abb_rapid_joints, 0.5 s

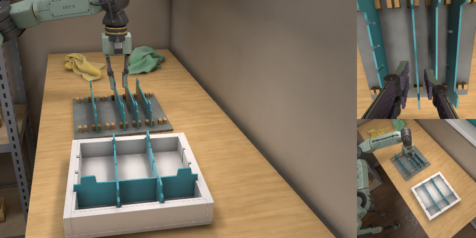R joints -51 111 78 90 -112 -101 -114, 739 19 972, 0 0 -100, 95 -33 0, 24. Torso joints 578. Camera 348 -966 1379, 47 76 -45, 86 -51 4
MoveAbsJ [-51.0,111.3,77.7,90.0,-111.8,-101.2,-114.5], vmax, fine, tool0;
g_MoveTo 24.0;
Set_torso [577.8];

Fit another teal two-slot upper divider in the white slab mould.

MoveAbsJ [-52.5,110.9,78.3,88.1,-110.7,-101.6,-114.5], vmax, fine, tool0;
